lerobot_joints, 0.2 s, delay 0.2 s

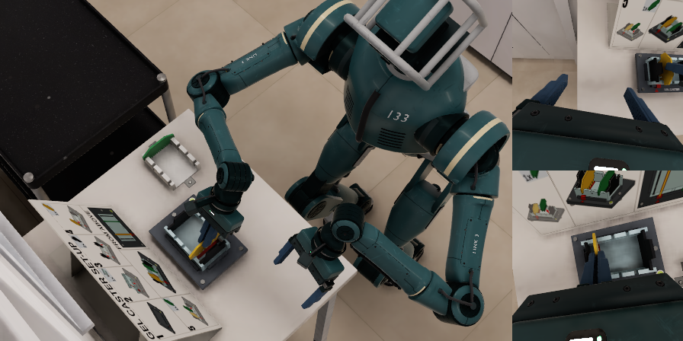R joints 69 24 -63 98 -135 95 59, 563 -85 87, 51 1 -86, 1 -100 0, 4. L joints 66 38 -50 120 -128 100 51, 497 139 151, 58 -11 -81, -20 -98 -1, 104. Torso joints 288. Base. Camera 848 477 1649, -28 -35 -89, -74 67 -3
{"right_j1.pos": 69.5, "right_j2.pos": 24.1, "right_j3.pos": -62.9, "right_j4.pos": 97.9, "right_j5.pos": -134.6, "right_j6.pos": 95.2, "right_j7.pos": 59.5, "right_grip.pos": 3, "left_j1.pos": 65.7, "left_j2.pos": 37.7, "left_j3.pos": -49.8, "left_j4.pos": 120.3, "left_j5.pos": -127.7, "left_j6.pos": 100.5, "left_j7.pos": 50.6, "left_grip.pos": 94, "t1.pos": 287.5, "forward.pos": 0.0, "left.pos": 0.0, "turn_left.pos": 0.0}

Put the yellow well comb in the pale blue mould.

{"right_j1.pos": 68.3, "right_j2.pos": 24.4, "right_j3.pos": -63.7, "right_j4.pos": 97.8, "right_j5.pos": -135.7, "right_j6.pos": 93.8, "right_j7.pos": 59.7, "right_grip.pos": 0, "left_j1.pos": 65.7, "left_j2.pos": 37.7, "left_j3.pos": -49.8, "left_j4.pos": 120.3, "left_j5.pos": -127.7, "left_j6.pos": 100.5, "left_j7.pos": 50.6, "left_grip.pos": 94, "t1.pos": 287.6, "forward.pos": 0.0, "left.pos": 0.0, "turn_left.pos": 0.0}
